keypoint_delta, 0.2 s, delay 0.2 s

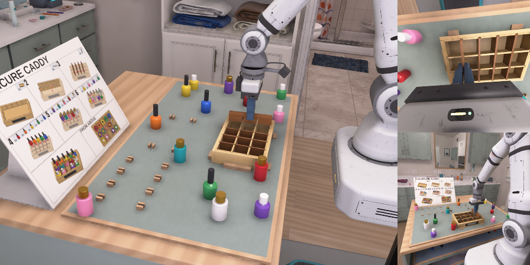R 174 521 1022, 5 100 -1, -26 0 -97, 3. Base. Camera 601, 2 50 87, 100 -4 0

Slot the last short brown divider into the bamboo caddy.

R498510501498500495500500504 B500500500
